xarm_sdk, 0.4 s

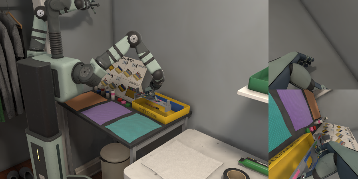R 406 -411 108, 32 -11 -94, 29 96 -1, 48, tips 13 -2 105, 13 80 106, 5 37 53, -8 36 48. L 546 137 630, 79 18 -58, -44 -49 -75, 80, tips 12 7 104, 18 -85 106, 3 -86 105, -11 -86 102. Base. Camera -872 -1075 757, 79 49 -38, 53 -85 0
right.set_servo_cartesian([406.1, -410.9, 108.1, -179.2, 19.6, 163.6])
right.set_gripper_position(505)
right.move_thumb(12.5, -2.1, 105.1)
right.move_index(12.6, 79.6, 106.1)
right.move_middle(5.3, 37.1, 52.9)
right.move_ring(-8.5, 35.5, 47.5)
left.set_servo_cartesian([545.7, 137.3, 630.1, -127.6, -18.1, -63.4])
left.set_gripper_position(841)
left.move_thumb(12.4, 6.8, 104.0)
left.move_index(17.8, -85.2, 105.6)
left.move_middle(3.2, -85.9, 105.0)
left.move_ring(-10.8, -86.4, 101.9)
base.move(0.0, 0.0, 0.0)

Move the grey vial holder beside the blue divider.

right.set_servo_cartesian([407.8, -411.0, 119.1, -179.2, 19.6, 163.6])
right.set_gripper_position(344)
right.move_thumb(12.8, 18.7, 106.1)
right.move_index(13.6, 60.5, 107.3)
right.move_middle(5.3, 37.1, 52.8)
right.move_ring(-8.4, 35.5, 47.5)
left.set_servo_cartesian([545.6, 137.4, 630.1, -127.7, -18.2, -63.4])
left.set_gripper_position(840)
left.move_thumb(12.4, 6.6, 104.0)
left.move_index(17.8, -85.3, 104.8)
left.move_middle(3.3, -86.1, 104.9)
left.move_ring(-10.9, -86.5, 101.9)
base.move(0.0, 0.1, 0.0)
